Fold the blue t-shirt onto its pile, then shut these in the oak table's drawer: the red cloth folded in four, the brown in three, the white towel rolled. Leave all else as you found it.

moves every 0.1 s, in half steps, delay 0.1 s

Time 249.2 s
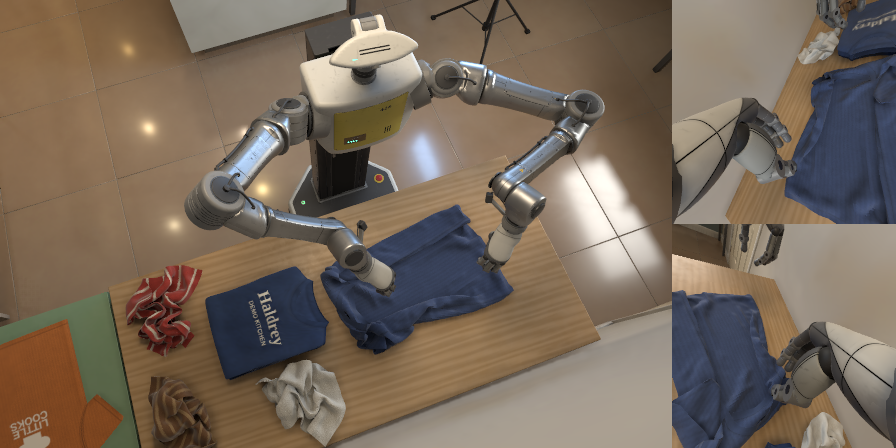C570 R530843330491599506587511453030t515527634i524574636m506574636r489574631e436745351 L613843349504599511537488592029t515472634i525426635m507427635r489426632e671798437

R519480490500520504500 L584478542502486498500
R517482492500518504500 L574480537502488498500
R508488497 L540488521
hold
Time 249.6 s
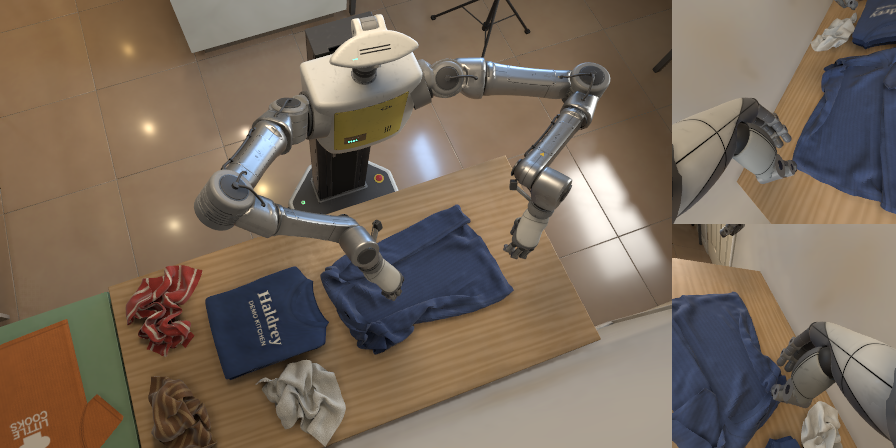C570 R535839328489599508580514442030t515527634i524574636m506574636r489574631e441743350 L630839357504599513528486595029t515472634i525426635m507427635r489426632e674791453

R496500500
hold
hold
hold
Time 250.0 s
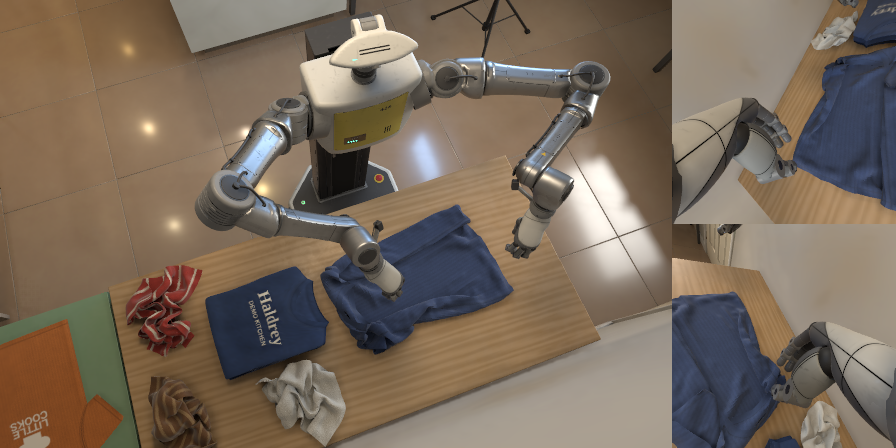C570 R535839327489599508580514442030t515527634i524574636m506574636r489574631e442742350 L630839357504599514528486595029t515472634i525426635m507427635r489426632e674790454

R498498504 L498498504
R496498503 L496498502
hold
hold
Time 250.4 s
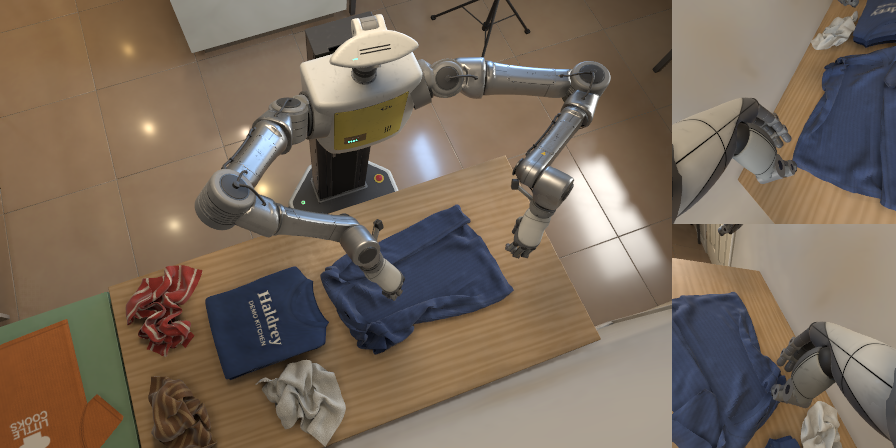C570 R534839328489599508580514442030t515527634i524574636m506574636r489574631e442742350 L630839357504599514528486595029t515472634i525426635m507427635r489426632e674790454

hold
hold
B500504500
B500514500
B500527499
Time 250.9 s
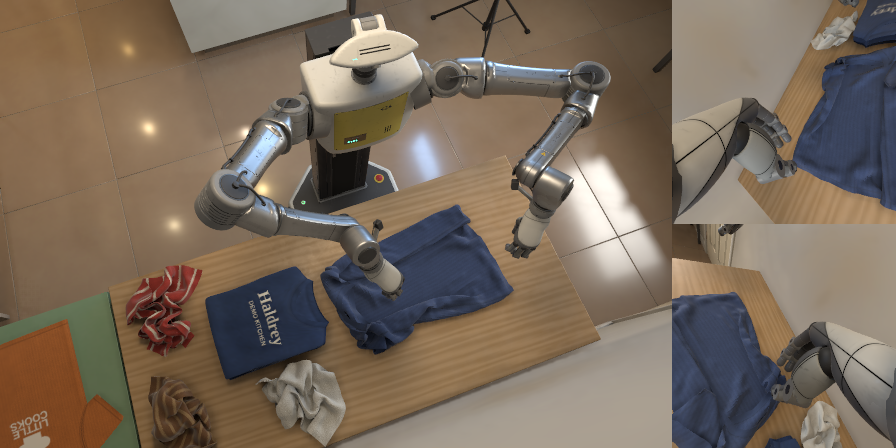C570 R535839328489599508580514442030t515527634i524574636m506574636r489574631e442742351 L630839357504599514528486595029t515472634i525426635m507427635r489426632e675790454

R507498505 B500539499
B500548500
B500554500
B500558499
